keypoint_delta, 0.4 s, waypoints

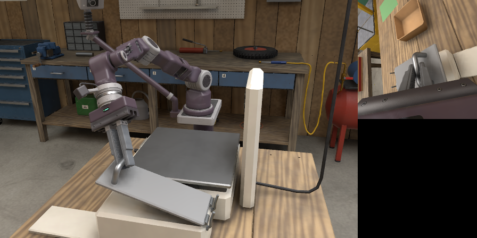R -131 362 656, 26 76 -59, -86 46 22, 14. Camera 570, -1 36 93, 100 2 0

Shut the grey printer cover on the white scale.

R480552501490509508513496502
